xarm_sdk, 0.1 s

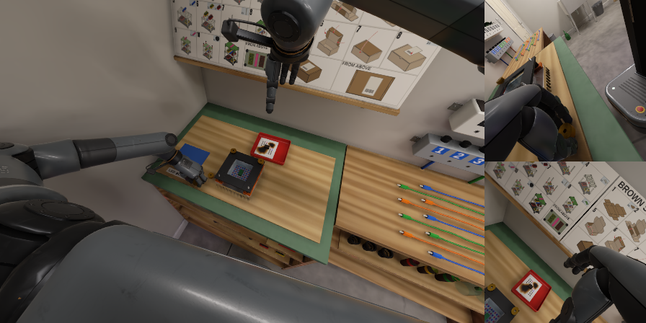R 503 48 453, 0 0 -100, 100 0 0, 96, tips 17 -13 122, 29 106 123, 6 107 125, -18 107 121. L 403 314 25, -1 -2 -100, 2 100 -2, 22, tips 17 -28 123, 25 -66 124, 6 -66 124, -13 -40 66. Base. Head 16 56. Camera 118 20 711, 54 15 -83, 28 -96 0
right.set_servo_cartesian([503.0, 48.3, 453.4, -180.0, 0.0, 90.0])
right.set_gripper_position(850)
right.move_thumb(16.8, -12.7, 121.9)
right.move_index(29.1, 106.0, 123.5)
right.move_middle(5.6, 107.0, 124.6)
right.move_ring(-18.0, 106.8, 121.1)
left.set_servo_cartesian([402.8, 314.3, 25.4, -179.0, -0.6, 179.1])
left.set_gripper_position(191)
left.move_thumb(17.3, -28.2, 122.7)
left.move_index(25.3, -66.2, 124.0)
left.move_middle(5.6, -66.2, 124.0)
left.move_ring(-13.1, -40.3, 65.6)
base.move(0.0, 0.0, 0.0)
head.move(16.0, 56.0)

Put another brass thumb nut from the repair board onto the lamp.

right.set_servo_cartesian([503.0, 48.0, 453.5, -180.0, 0.0, 90.0])
left.set_servo_cartesian([402.8, 314.3, 25.3, -178.9, -0.6, 179.1])
left.set_gripper_position(29)
left.move_thumb(18.4, -43.6, 118.8)
left.move_index(24.8, -58.5, 122.5)
left.move_middle(5.6, -57.3, 121.5)
left.move_ring(-13.1, -39.9, 63.1)
